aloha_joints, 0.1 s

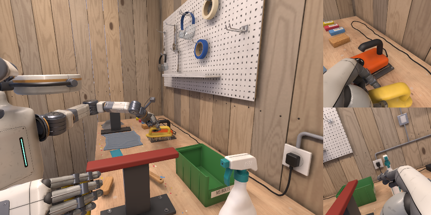R joints 37 32 -11 112 -91 61 -148, 450 -32 1127, -12 91 -41, 90 27 35, 96, tips 15 -12 123, 21 106 124, 4 106 125, -13 107 122, -28 104 102. L joints 82 111 -81 101 -135 74 -53, 304 659 1020, 53 27 -80, 45 -89 0, 11, tips 15 -28 124, 15 -65 125, 7 -44 66, -10 -42 58, -21 -41 53. Torso joints 550. Camera 744 -219 1342, -42 88 -20, 90 43 -2
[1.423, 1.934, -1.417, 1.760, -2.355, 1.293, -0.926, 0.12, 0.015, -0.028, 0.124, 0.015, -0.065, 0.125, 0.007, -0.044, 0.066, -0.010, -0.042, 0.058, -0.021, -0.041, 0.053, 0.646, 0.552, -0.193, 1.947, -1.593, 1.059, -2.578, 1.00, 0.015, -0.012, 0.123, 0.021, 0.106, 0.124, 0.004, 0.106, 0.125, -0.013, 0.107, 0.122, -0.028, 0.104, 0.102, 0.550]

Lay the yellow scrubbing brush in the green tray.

[1.490, 1.889, -1.303, 1.755, -2.312, 1.396, -1.076, 0.00, 0.016, -0.038, 0.122, 0.016, -0.055, 0.122, 0.007, -0.045, 0.064, -0.010, -0.042, 0.057, -0.021, -0.042, 0.051, 0.637, 0.551, -0.192, 1.947, -1.593, 1.056, -2.587, 1.00, 0.015, -0.012, 0.123, 0.021, 0.106, 0.124, 0.004, 0.106, 0.125, -0.013, 0.107, 0.122, -0.028, 0.104, 0.102, 0.553]
